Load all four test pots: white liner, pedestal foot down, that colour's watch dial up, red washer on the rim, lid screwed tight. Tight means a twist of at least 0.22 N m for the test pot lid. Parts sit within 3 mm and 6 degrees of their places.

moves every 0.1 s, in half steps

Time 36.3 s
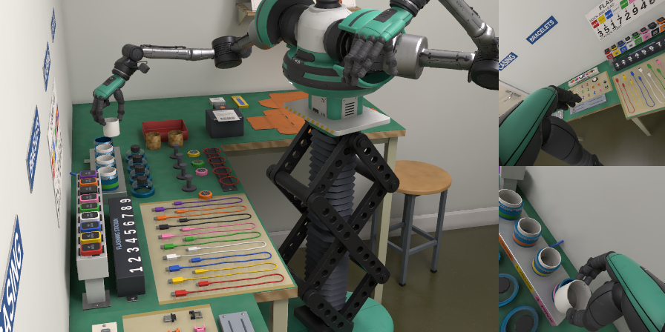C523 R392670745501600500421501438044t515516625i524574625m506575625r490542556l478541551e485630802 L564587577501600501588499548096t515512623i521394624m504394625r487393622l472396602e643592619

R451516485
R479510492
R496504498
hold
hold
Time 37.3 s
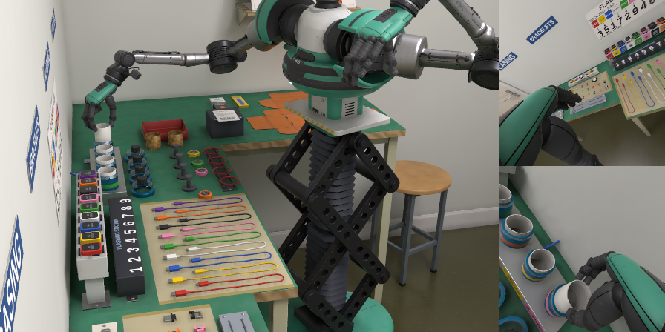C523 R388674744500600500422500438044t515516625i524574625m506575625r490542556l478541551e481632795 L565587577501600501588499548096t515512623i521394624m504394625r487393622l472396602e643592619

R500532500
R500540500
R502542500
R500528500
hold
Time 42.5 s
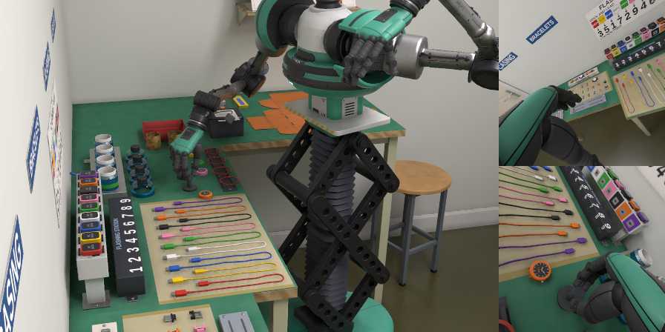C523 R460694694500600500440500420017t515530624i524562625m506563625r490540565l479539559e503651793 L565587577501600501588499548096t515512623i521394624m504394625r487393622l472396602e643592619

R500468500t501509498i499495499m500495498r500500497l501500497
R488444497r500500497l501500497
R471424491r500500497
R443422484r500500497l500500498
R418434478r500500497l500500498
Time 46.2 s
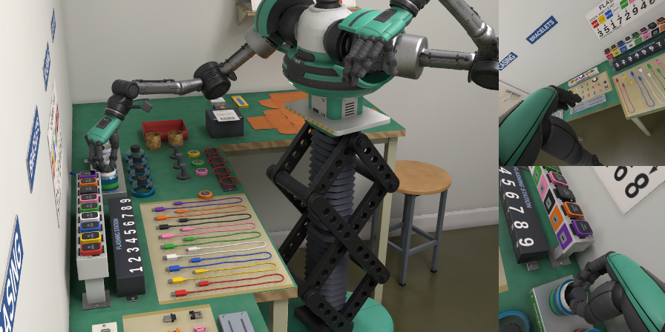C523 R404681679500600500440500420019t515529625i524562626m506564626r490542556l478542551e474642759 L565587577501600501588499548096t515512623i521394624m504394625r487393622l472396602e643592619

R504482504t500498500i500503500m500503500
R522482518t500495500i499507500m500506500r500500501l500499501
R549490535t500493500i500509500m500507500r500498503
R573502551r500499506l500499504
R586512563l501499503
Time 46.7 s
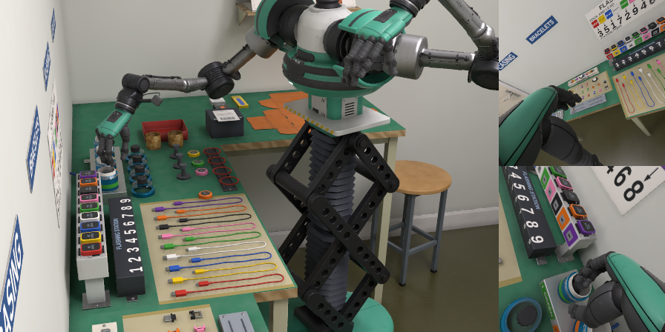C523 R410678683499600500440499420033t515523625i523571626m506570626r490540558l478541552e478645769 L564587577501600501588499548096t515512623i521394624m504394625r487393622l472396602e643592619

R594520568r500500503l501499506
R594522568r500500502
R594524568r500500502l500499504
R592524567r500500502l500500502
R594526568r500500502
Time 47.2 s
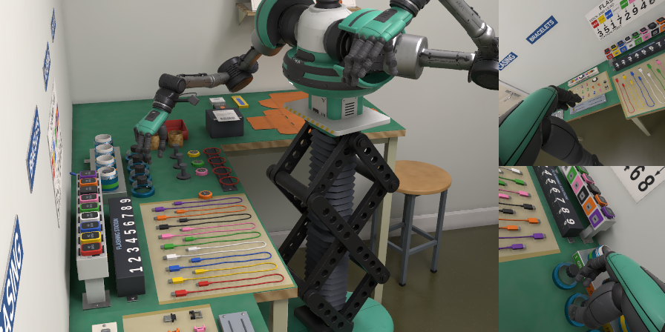C523 R434683700499600500440499420036t515521625i524573626m506572626r490540564l479539559e494645794 L565587577501600501588499548096t515512623i521394624m504394625r487393622l472396602e643592619

R590526567r500500502e568472583
R579524556e562470568
R562518544
R534510525
hold
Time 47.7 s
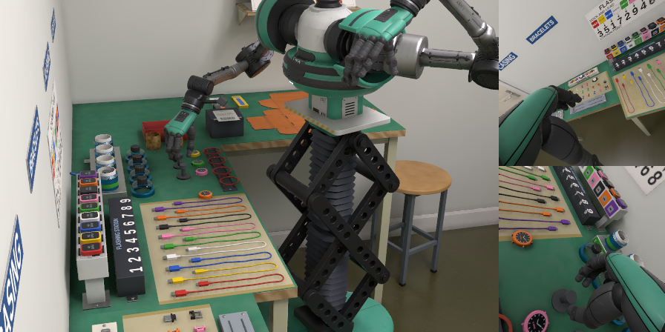C523 R454688714499600500440499420036t515521625i524573626m506572626r490540566l479540559e507638810 L565587577501600501588499548096t515512623i521394624m504394625r487393622l472396602e643592619

hold
hold
R500500500
hold
R502512500
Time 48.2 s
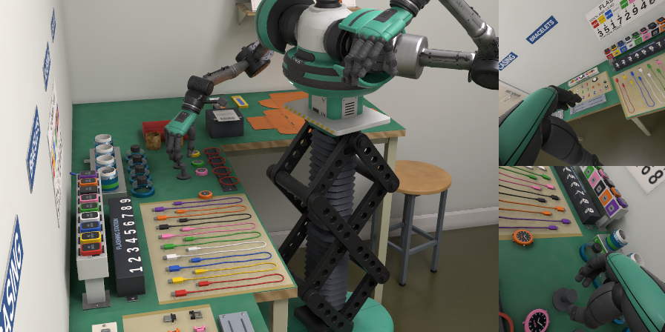C523 R454688715500600500440500420036t515521625i524573626m506572626r490540566l479540559e507638810 L565587577501600501588499548096t515512623i521394624m504394625r487393622l472396602e643592619

R502534500
R502538500
R502522500
hold
hold
hold
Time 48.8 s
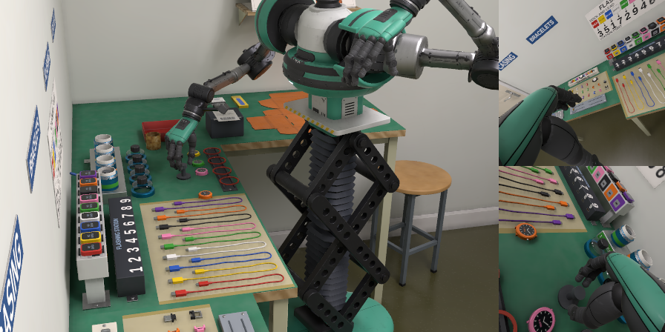C523 R454694715500600500440500420036t515521625i524573626m506572626r490540566l479540559e508640809 L565587577501600501588499548096t515512623i521394624m504394625r487393622l472396602e643592619

Rt500506500i500493500m500494500
hold
Rt500506500i500493500m500494500
Rt500506500i500493500m500494500
Rt500505500i500493500m500494500
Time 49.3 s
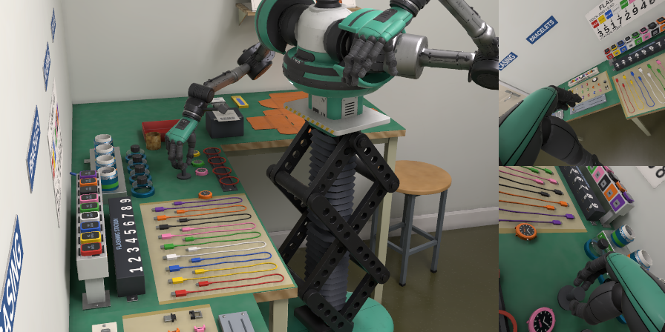C523 R454694715500600500440500420022t515528625i524564626m506565626r490540566l479540559e508640809 L565587577501600501588499548096t515512623i521394624m504394625r487393622l472396602e643592619

Rt500505499i500493499m500494499
Rt500500499i500494499m500499499
Rt500506498i499497498m500497498
Rt501512497i499496498m500496498r500500497l500500498
Rt501511498i499498499l501500497
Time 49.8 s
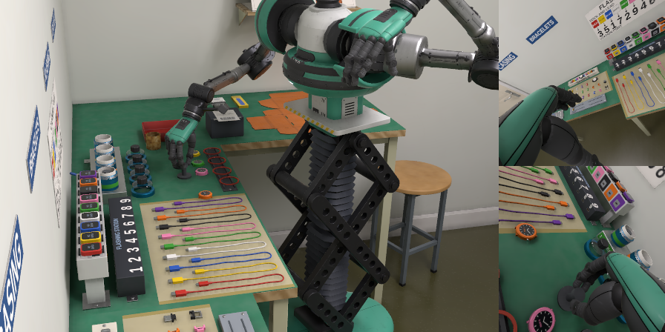C523 R454694715500600500440500420016t515529624i524560625m507562625r490540564l478540558e508640809 L565587577501600501588499548096t515512623i521394624m504394625r487393622l472396602e643592619

R500488500t501508498m500497499r500500497
R500468500r500500497l501500498
R488444497i499496499r500500497l500500498
R471424493l500500498
R443422486
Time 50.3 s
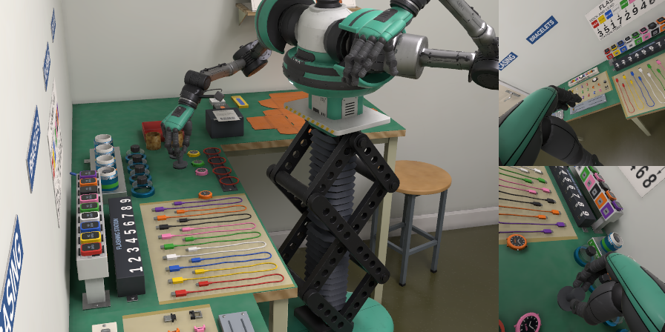C523 R451682714500600500440500420017t515530624i524560626m507562625r490540560l479540555e504637809 L565587577501600501588499548096t515512623i521394624m504394625r487393622l472396602e643592619

R420434478m499496499r500501498l500501498
R404452474t501508499
R396464472t501509498
R394474471t501510498i499495499m500495498r499501498l500501499
R392480471l500501498
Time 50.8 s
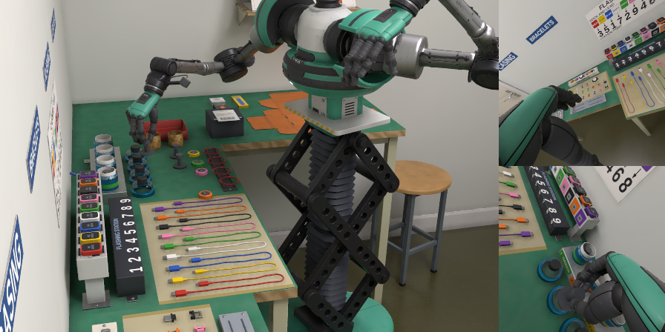C523 R425672707500600500440500420016t515530625i524560626m506562626r490541558l478541553e488639796 L564587577501600501588499548096t515512623i521394624m504394625r487393622l472396602e643592619

R390486471
R390490471r500501499
R400494472
R418498478
R447500487
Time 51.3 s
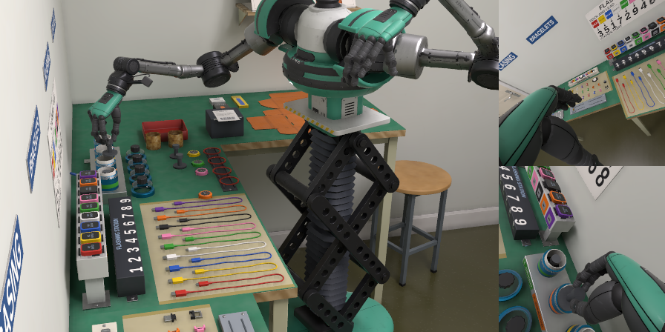C523 R400670701501600500440501420016t515530625i524560626m506562626r490542557l478542551e475638777 L564587577501600501588499548096t515512623i521394624m504394625r487393622l472396602e643592619

R476500496
hold
R500500502
hold
hold
R498508500
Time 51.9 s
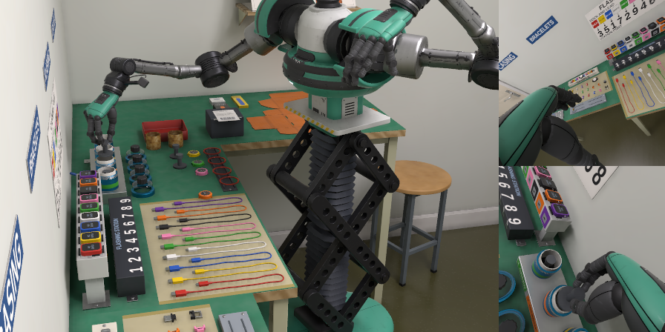C523 R399670700500600500440500420016t515530625i524560626m506562626r490542557l478542551e474637775 L565587577501600501588499548096t515512623i521394624m504394625r487393622l472396602e643592619

R496516498
R498518498
R500514500
R500516500
R500522500
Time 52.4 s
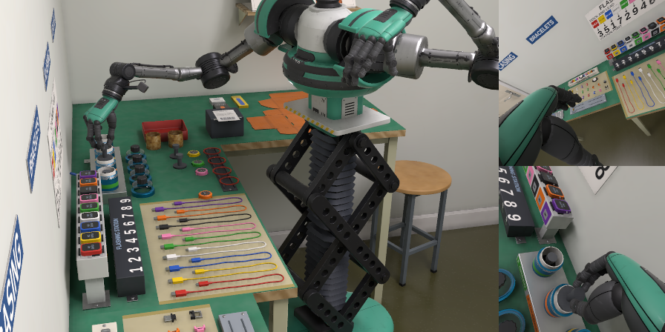C523 R398674700500600500440500420016t515530625i524560626m506562626r490542557l478542551e474638774 L565587577501600501588499548096t515512623i521394624m504394625r487393622l472396602e643592619

R502534500
R502538500
R500526500
hold
hold
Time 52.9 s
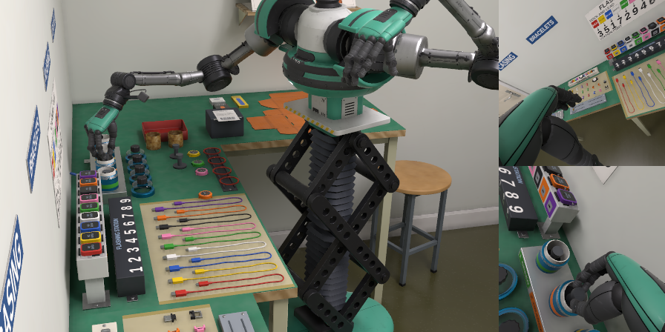C523 R398681700500600500440500420016t515530625i524560626m506562626r490542557l478542551e475640774 L565587577501600501588499548096t515512623i521394624m504394625r487393622l472396602e643592619

hold
Rt500505499i500497499m500498499
Rt499500500i500499500m500499500
Rt500499500i500501500m500501500
Rt500499500i500502500m500502500
R500490500t501498500i500503500m500503500
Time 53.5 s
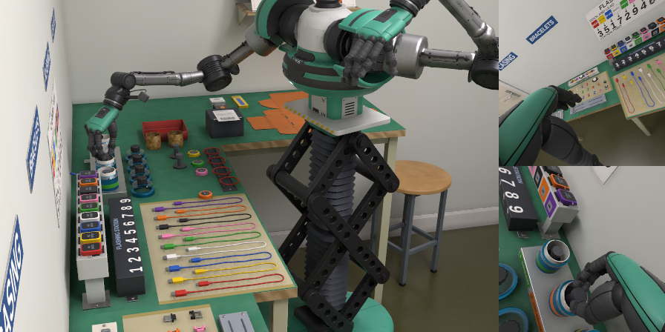C523 R398680700500600500440500420019t515528625i524561626m506563626r490542557l478542551e475640774 L565587577501600501588499548096t515512623i521394624m504394625r487393622l472396602e643592619

R504482502t500497500i500503500m500503500
R524480516500502500500t500493500i499510500m500508500r500499502l500499501
R549490535i500510499r500497504l500498505
R573502553500504500500i500507499r500498506l500499504
R586514563500506500500r500500504l500499503
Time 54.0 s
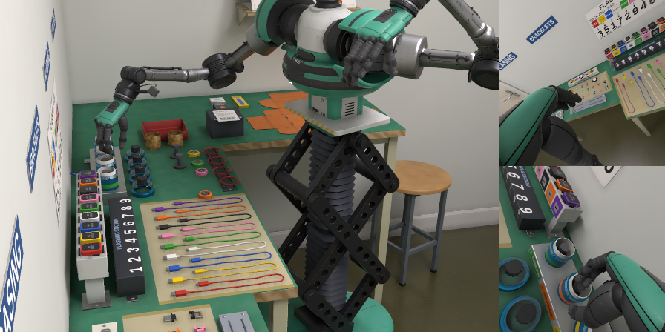C523 R405677705499600500439500421035t515522625i524571626m506572626r490540560l478540554e481641784 L564587577501600501588499548096t515512623i521394624m504394625r487393622l472396602e643592619

R594520566r500500503l501500502
R594522566500504498500r500500502
R594524566500504498500r500500502l501500502
R592526565500506498500r500500502l500500502e572464583
R594526564r500500502e577462574
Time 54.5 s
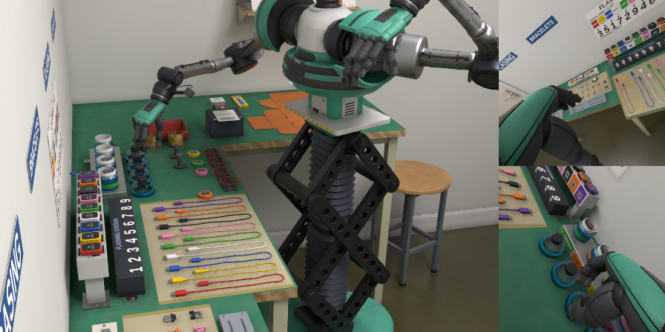C523 R431683723499600500435499424037t515521625i524573625m506572626r490540565l479540558e498634809 L565587577501600501588499548096t515512623i521394624m504394625r487393622l472396602e643592619

R592526563500504498500l500500502e584464563
R579522556500504498500
R560518544
R534510525502502500500
R511504509l500499500
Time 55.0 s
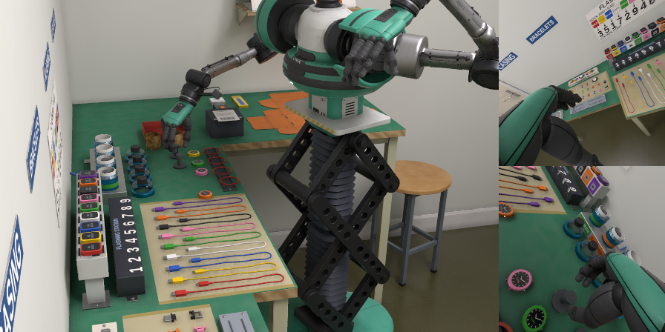C523 R449688735500600499433499425037t515521625i524573625m506572626r490540566l478540560e517629819 L565587577501600501588499548096t515512623i521394624m504394625r487393622l472396602e643592619

hold
hold
R498524502500500498500
R498542502
R498534500
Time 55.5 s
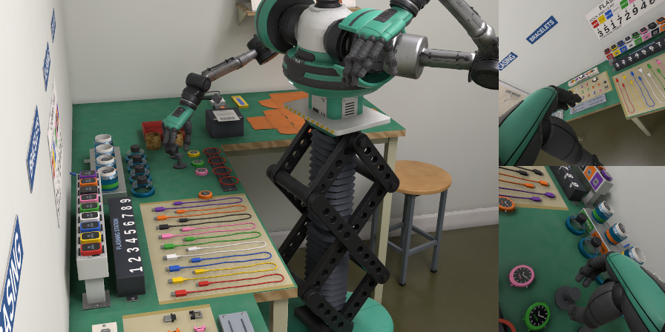C523 R449691735500600500433500426037t515521625i524573625m506572626r490540566l478539560e516630819 L565587577501600501588499548096t515512623i521394624m504394625r487393622l472396602e643592619

hold
R500502500
hold
Rt500505499i500498500m500496499
Rt500507499i500496500m500494499
Rt500506500i500496500
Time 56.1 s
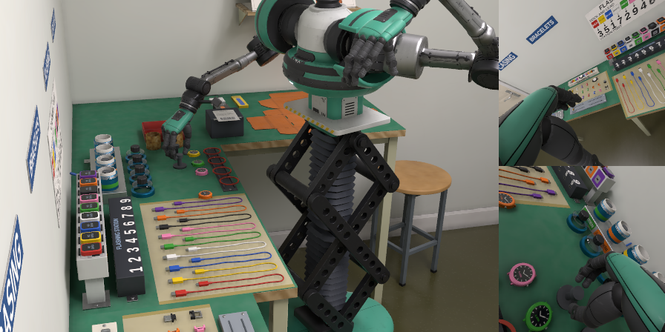C523 R449694735500600500433500426030t515525624i524571625m506569625r490540566l478539560e516630818 L565587577501600501588499548096t515512623i521394624m504394625r487393622l472396602e643592619

Rt500504500i500496500m500495500
Rt500503500i500496500m500496500
Rt500504500i500496500m500496500
Rt500504500i500496500m500495500
Rt500504500i500495500
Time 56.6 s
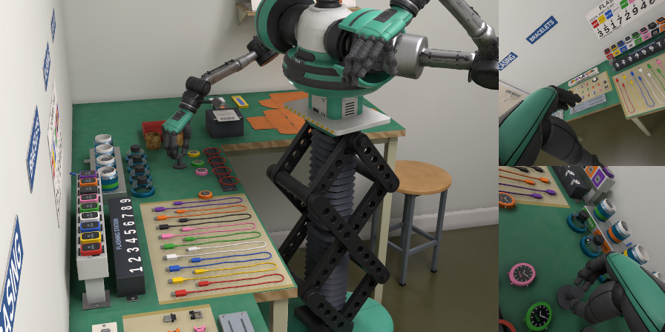C523 R449694735500600500433500426020t515530624i524565625m506563625r490540566l478539560e516630818 L565587577501600501588499548096t515512623i521394624m504394625r487393622l472396602e643592619

Rt500499500i500495500m500501500
Rt500502499i500500499m500499499
Rt501507498i499499499m500497499r500500499l501501499
Rt501509498m500496499r500500497l501501497
R500496500t500506499m500497499
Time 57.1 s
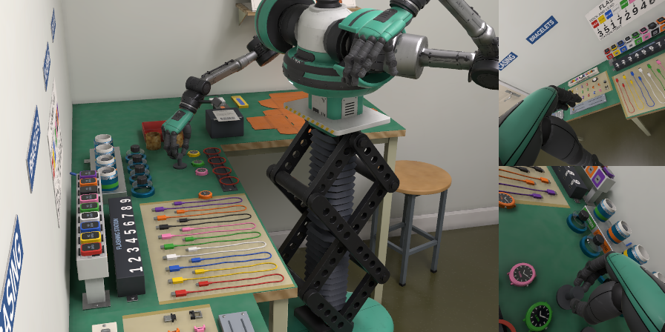C523 R449694735500600500433500426017t515531624i524564625m506562625r490540565l479539558e516630818 L565587577501600501588499548096t515512623i521394624m504394625r487393622l472396602e643592619

R500478500t500506499i500497500r500500497l500500497
R496456500r500500497l500500498
R480434494l500500498
R459422490i499497499r500501498l500501498
R431426483
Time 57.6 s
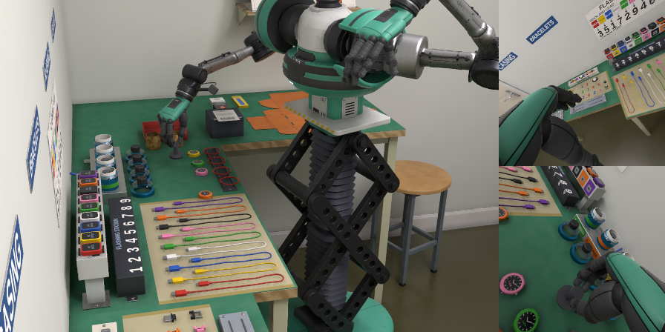C523 R445682734500600500433500426017t515531624i524564626m506562625r490540560l479540555e512627819 L565587577501600501588499548096t515512623i521394624m504394625r487393622l472396602e643592619

R410442479
R396458476r500501499l500500499
R392468477m500496499e422510454
R390476475t500507498r500501498e436540437
R392484471t500508498i500496499l500501499
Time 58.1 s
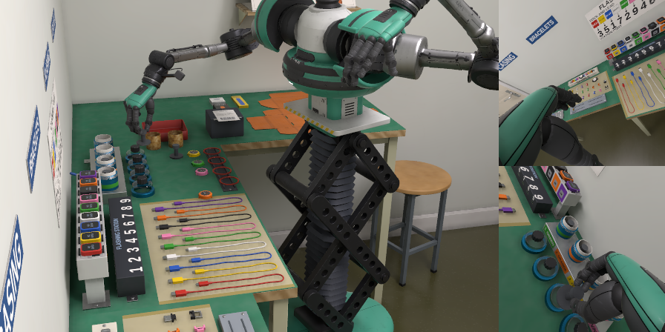C523 R419672729501600501433501426017t515531624i523563625m506562625r490542559l478540553e491626809 L564587577501600501588499548096t515512623i521394624m504394625r487393622l472396602e643592619

R390486471m500496498r499501498l500501498
R394492471
R410496475m500495498r500501498
R432498481
R461500490
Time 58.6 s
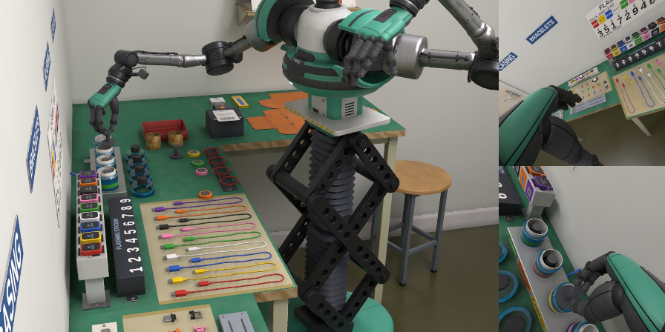C523 R395670723501600500433501426016t515531624i524563625m507562625r490543556l478541551e477632790 L564587577501600501588499548096t515512623i521394624m504394625r487393622l472396602e643592619

hold
hold
hold
R500508502
R498516504
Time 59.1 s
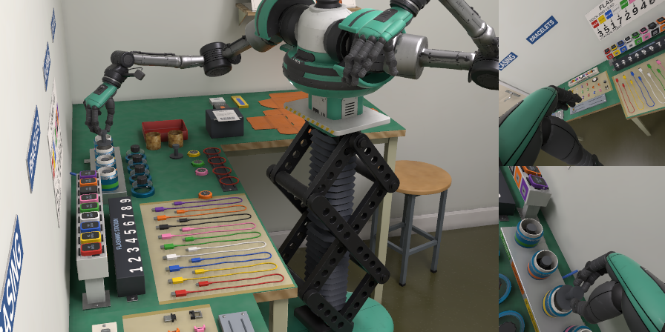C523 R393670722500600500433500426016t515531624i524563625m507562625r490543556l478541551e476632788 L565587577501600501588499548096t515512623i521394624m504394625r487393622l472396602e643592619

R498518504
R500514502
R500516500
R500524500
R500534500
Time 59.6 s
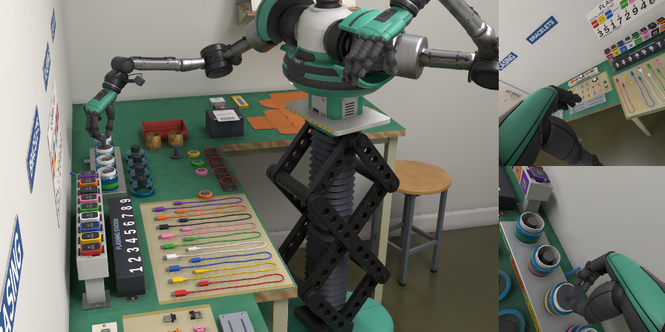C523 R393675723500600500433500426016t515531624i524563625m507562625r490543556l478541551e477634788 L565587577501600501588499548096t515512623i521394624m504394625r487393622l472396602e643592619

R502540500
R502526500
R500510500
hold
hold
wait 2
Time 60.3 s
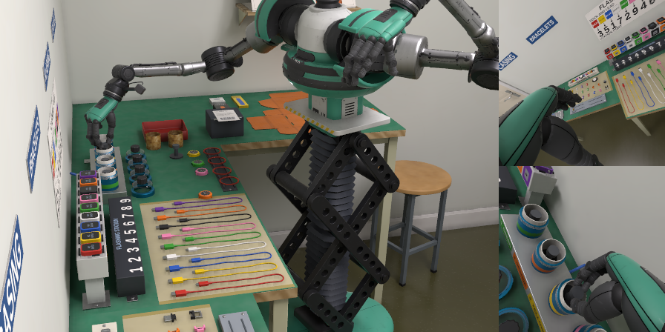C523 R393681723500600500433500426016t515531624i524563625m507562625r490543556l478541551e478636787 L565587577501600501588499548096t515512623i521394624m504394625r487393622l472396602e643592619

Rt500504499i499498499m500498499
Rt500499500i500499500m500499500
Ri500501500m500501500
R500498500t500499500i500502500m500502500
R500490500t500498500i500503500m500503500
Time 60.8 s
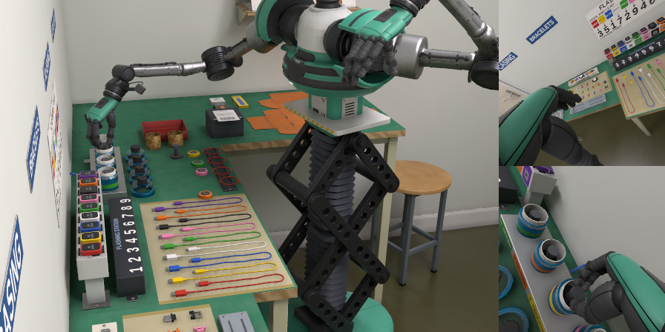C523 R393681723500600500433500426019t515529625i524564625m507563625r490543556l478541551e478636787 L565587577501600501588499548096t515512623i521394624m504394625r487393622l472396602e643592619

R504482502t500497500i500503500m500503500
R524482516500504500500t500492500i500508500m500509500r500498503l500499501
R549490535500508500500i500506500r500497504l501498505
R573502549500510500500r500498506l500499504
R587512559500512500500l501499503
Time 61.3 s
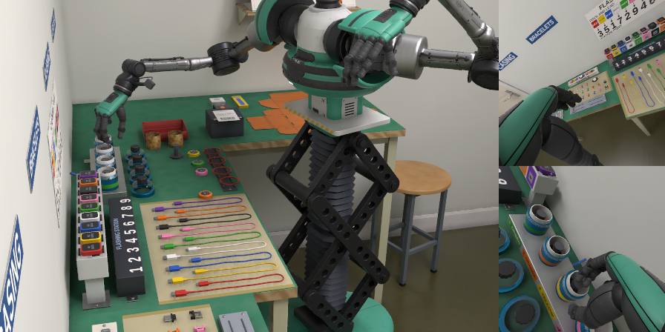C523 R401678729499600500430500429036t515522625i524572625m507572625r490540560l478540555e484633798 L564587577501600501588499548096t515512623i521394624m504394625r487393622l472396602e643592619

R591518559500514500500r500500502l500500502
R587520555500514498500r500500502
R584520548498512498500r500500502l500500502e570470561
R584522548498510498500r500500502e586504543
R585524555500512498500r500500502l501500502e603520532
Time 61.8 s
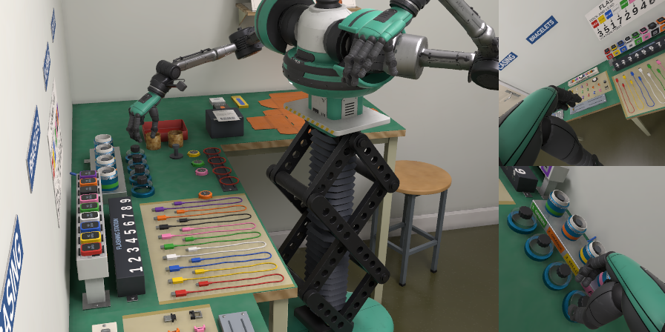C523 R422682741499600499423499436037t515521625i524572625m507573625r490540564l478539557e503625817 L565587577501600501588499548096t515512623i521394624m504394625r487393622l472396602e643592619

R588526561502514498500r500500502
R587524559502514500500
R575522552502510498500l500500501
R551516537500508498500
R522508518
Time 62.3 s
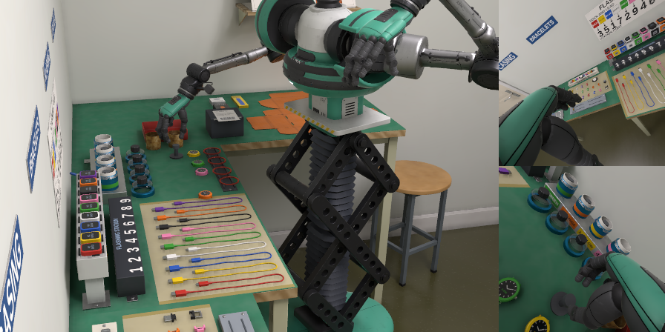C523 R444688755500600500416499445037t515521625i524572625m507573625r490540566l479539559e529628821 L565587577501600501588499548096t515512623i521394624m504394625r487393622l472396602e643592619

hold
hold
hold
R502524500
R502542500
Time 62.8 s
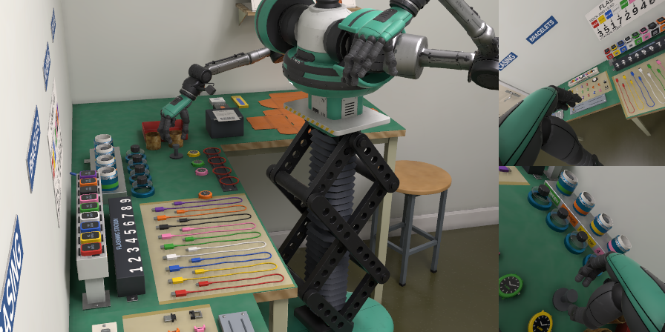C523 R444688755500600500416500446037t515521625i524572625m507573625r490540566l479539560e530629820 L564587577501600501588499548096t515512623i521394624m504394625r487393622l472396602e643592619

R502534500
R500512500
hold
hold
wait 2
Rt500506500i500495500m500495500
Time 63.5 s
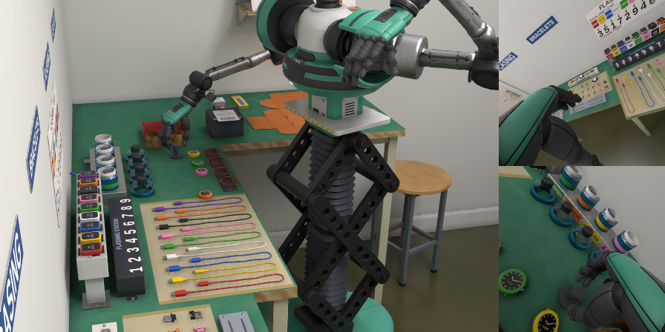C523 R445694755500600500416500446037t515521625i524572625m507573625r490540566l479539560e530630820 L565587577501600501588499548096t515512623i521394624m504394625r487393622l472396602e643592619

hold
Rt500506500i500495500m500495500
Rt500505500i500494500m500495500
Rt500505500m500495500
Rt500505500i500494500m500494500
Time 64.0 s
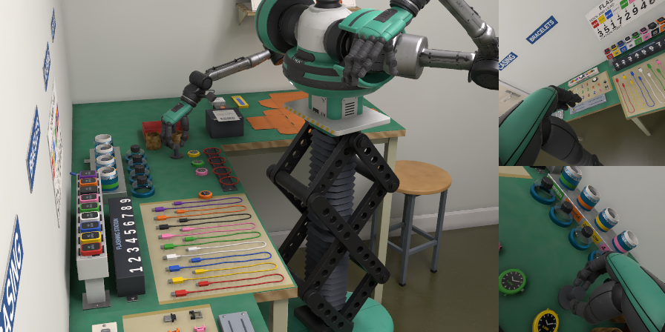C523 R444694755500600500416500446020t515529625i524564626m507565626r490540566l479539560e530630820 L565587577501600501588499548096t515512623i521394624m504394625r487393622l472396602e643592619

Rt500505500i500494500m500494500
Rt500500499i499496500m500500499
Rt500506498i499498499m499497498
Rt501511497i499497499m499496498r500500497l500500497
R500488500t501509498i499499499m500497499
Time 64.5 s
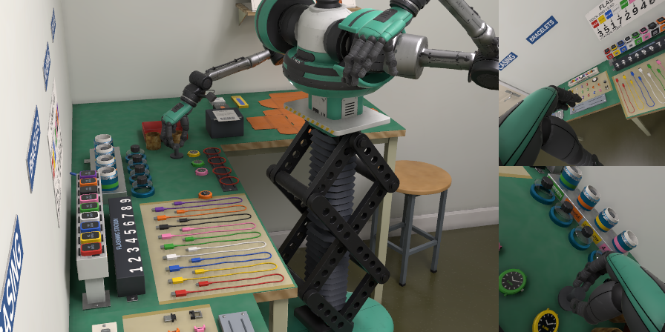C523 R445694755500600500416500446016t515531624i524561626m506563625r490540564l478539558e530630820 L565587577501600501588499548096t515512623i521394624m504394625r487393622l472396602e643592619

R498468500t501507498i499498499r500500497l501500497
R488444499i499497499m500496499r500500497l501501498
R470424495r500500497l501501498
R443422488
R417434482t500506499r500501498l500500498
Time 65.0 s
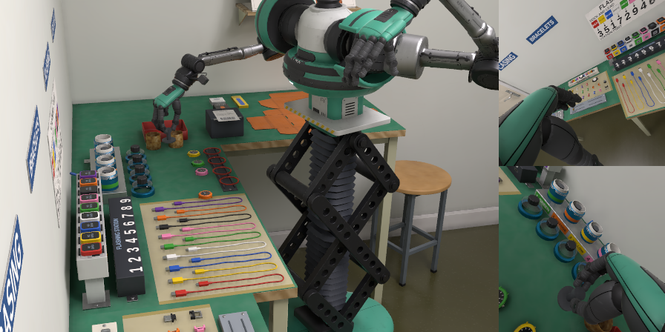C523 R439680754500600500416500446017t515531624i523562626m506563626r490540561l479540555e524627821 L565587577500600501588499548096t515512623i521394624m504394625r487393622l472396602e643592619

R400452478e388460499
R394466477
R401476480t500508498r499501499
R419482484500500502500i500496499m500496498r499501498l500501499
R435488488t500509498m500495498
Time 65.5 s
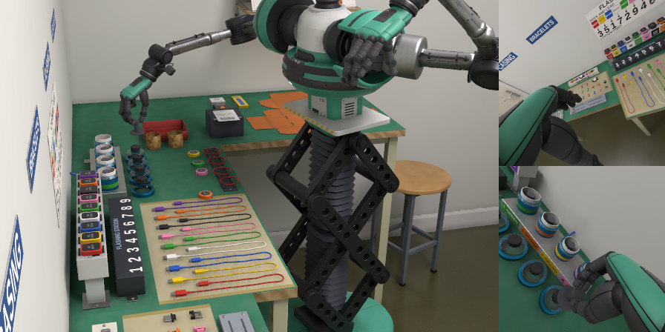C523 R414671749501600500416501445016t515531624i524562626m506563626r490542559l479541553e497614819 L564587577501600501588499548096t515512623i521394624m504394625r487393622l472396602e643592619

R440492492r500501498l500501498e452482477
R429494491r500501498e464554458
R417496482e458592434
R414498475
R422498478
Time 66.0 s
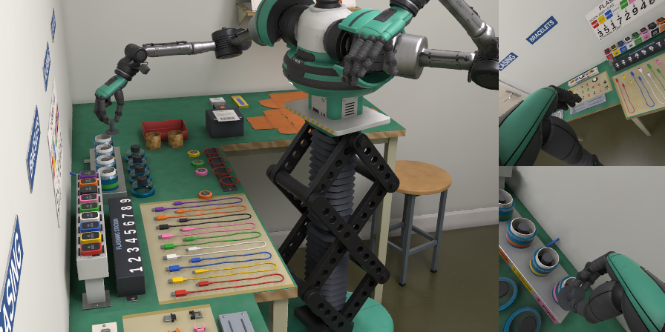C523 R393670745501600499416500445016t515531625i524561626m506563626r490543556l478542551e485623806 L564587577501600501588499548096t515512623i521394624m504394625r487393622l472396602e643592619

R445500485
R473498491
hold
hold
hold
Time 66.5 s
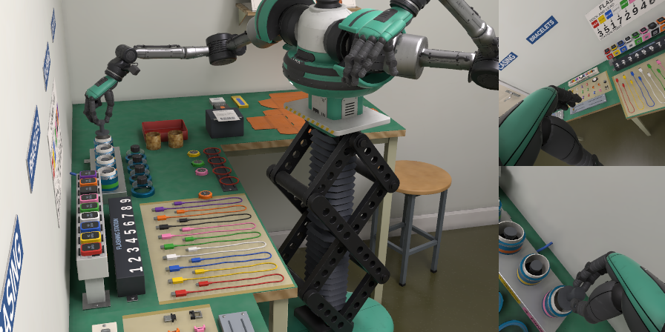C523 R388670744500600500416500445016t515531625i524561626m506563626r490543556l478542551e480627799 L565587577501600501588499548096t515512623i521394624m504394625r487393622l472396602e643592619

R502510500
R502518500
R502518500
R500512500
R500516500
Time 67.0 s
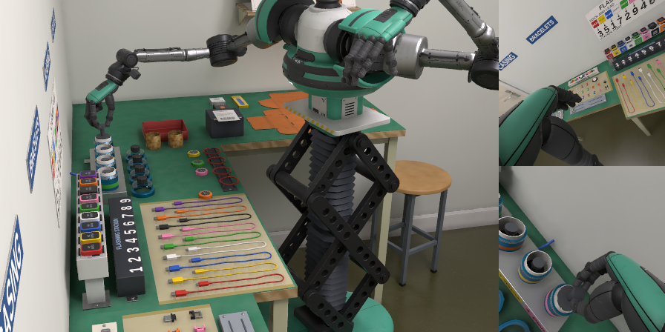C523 R388673744500600500416500446016t515531625i524561626m506563626r490543556l478542551e481628799 L565587577501600501588499548096t515512623i521394624m504394625r487393622l472396602e643592619

R500522500
R500532500
R500538500
R502528500
R502510500502500500500
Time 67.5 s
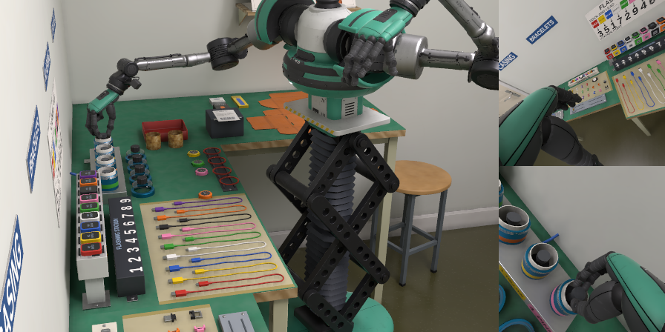C523 R388681744500600500416500446016t515531625i524561626m506563626r490543556l478542551e481630798 L564587577501600501588499548096t515512623i521394624m504394625r487393622l472396602e643592619

hold
hold
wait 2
R498498500
hold
hold
